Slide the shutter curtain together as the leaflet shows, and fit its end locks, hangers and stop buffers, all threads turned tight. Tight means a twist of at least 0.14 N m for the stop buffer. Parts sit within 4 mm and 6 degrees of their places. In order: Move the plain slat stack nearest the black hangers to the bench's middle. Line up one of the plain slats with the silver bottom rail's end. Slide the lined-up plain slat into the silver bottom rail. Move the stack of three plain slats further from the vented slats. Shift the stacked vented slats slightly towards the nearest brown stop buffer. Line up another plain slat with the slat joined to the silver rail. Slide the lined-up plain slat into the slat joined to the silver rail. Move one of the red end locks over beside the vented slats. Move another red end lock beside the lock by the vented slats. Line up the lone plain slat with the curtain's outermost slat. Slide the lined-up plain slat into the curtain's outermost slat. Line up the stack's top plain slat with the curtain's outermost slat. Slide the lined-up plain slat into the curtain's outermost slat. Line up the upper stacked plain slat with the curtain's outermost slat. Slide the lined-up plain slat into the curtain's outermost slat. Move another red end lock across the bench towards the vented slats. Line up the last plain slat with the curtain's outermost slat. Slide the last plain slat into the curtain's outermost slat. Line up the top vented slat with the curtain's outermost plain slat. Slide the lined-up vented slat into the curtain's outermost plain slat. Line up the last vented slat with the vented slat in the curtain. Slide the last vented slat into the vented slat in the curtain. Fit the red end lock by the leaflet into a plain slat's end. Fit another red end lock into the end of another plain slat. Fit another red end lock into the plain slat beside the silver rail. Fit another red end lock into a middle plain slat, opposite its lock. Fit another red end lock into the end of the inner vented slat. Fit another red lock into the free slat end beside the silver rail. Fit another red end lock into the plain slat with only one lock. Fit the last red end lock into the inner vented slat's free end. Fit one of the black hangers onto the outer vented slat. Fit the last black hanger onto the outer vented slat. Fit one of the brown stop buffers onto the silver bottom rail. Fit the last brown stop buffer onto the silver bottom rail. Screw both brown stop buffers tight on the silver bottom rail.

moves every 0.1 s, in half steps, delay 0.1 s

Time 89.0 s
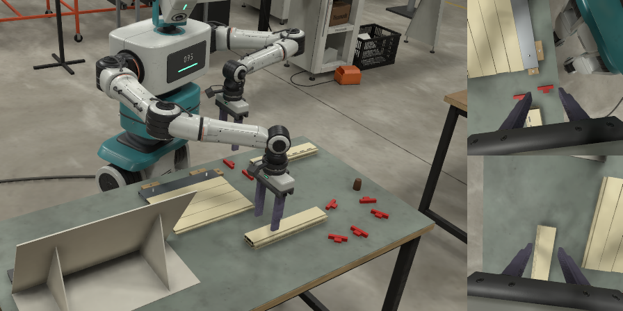C531 R544737561500600500444500583065e469664565 L516731659500600500444500583067e566654714

hold
hold
R501524498500498500517
R504550497
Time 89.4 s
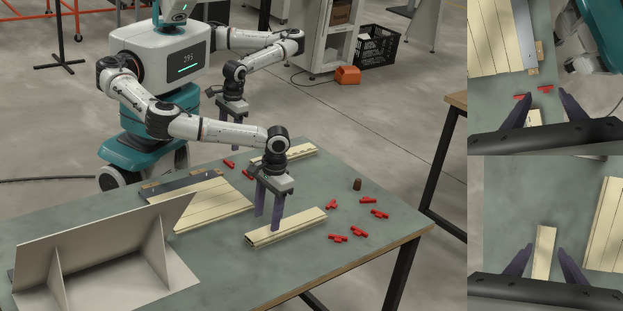C531 R544739560500600500443500582065e469664565 L516731659500600500444500583067e566654714

R503556499
R503544499
R500524500
R500510500
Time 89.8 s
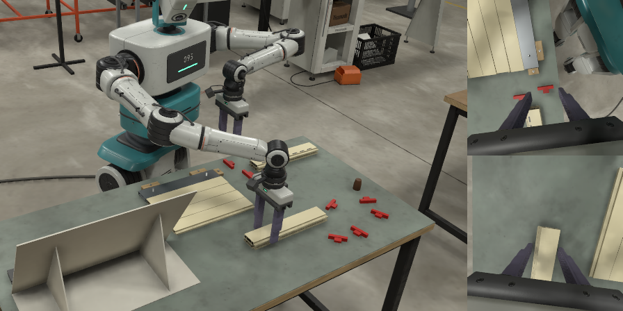C531 R544748560500600500443500582079e470669567 L516731659500600500444500583067e566654714

hold
hold
R500498500
hold
hold
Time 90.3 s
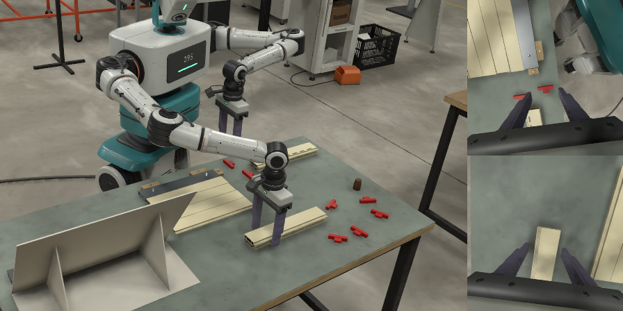C531 R544749560500600500443500582082e470669567 L516731659500600500444500583067e566654714

hold
R500500500500500500462
hold
hold
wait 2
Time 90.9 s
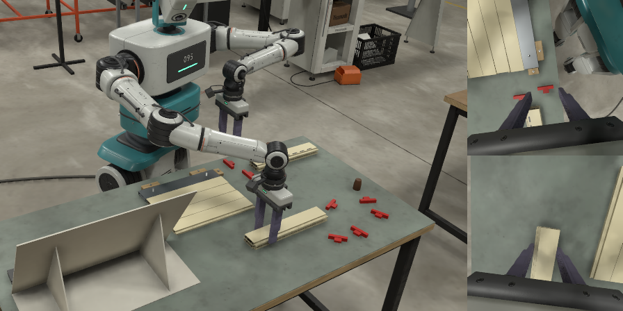C531 R544749560500600500443500582055e470669566 L516731659500600500444500583067e566654714

hold
R502480505
R504444515
R513432546
R523454589
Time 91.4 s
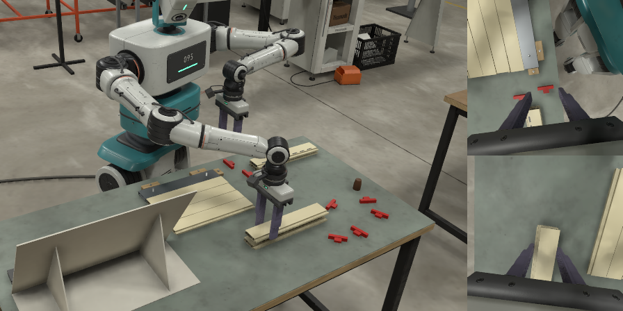C531 R545741563500600499443501582055e470665566 L516731659500600500444500583067e566654714

R532482621e537484529
R536494631
R532506625
R528520610
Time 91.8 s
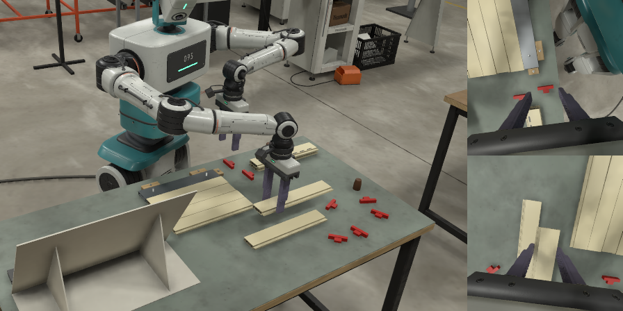C531 R551737588500600499443500582055e480663574 L516731659500600500444500583067e566654714

R521534580503502499500
R510544538
R504536511501500498500
R500518500
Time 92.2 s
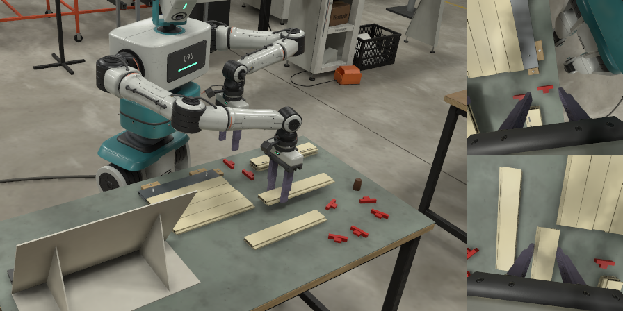C531 R555745602499600500444500583055e484667580 L516731659500600500444500583067e566654714

hold
hold
R500512500
R500526500
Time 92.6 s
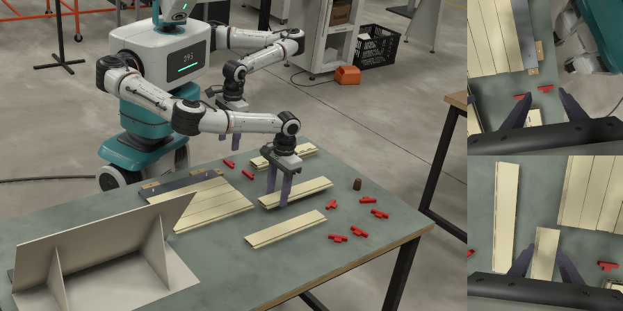C531 R555746603500600500444500583055e484668580 L516731659500600500444500583067e566654714

R500528500
R498520499
R491510496
R485504490
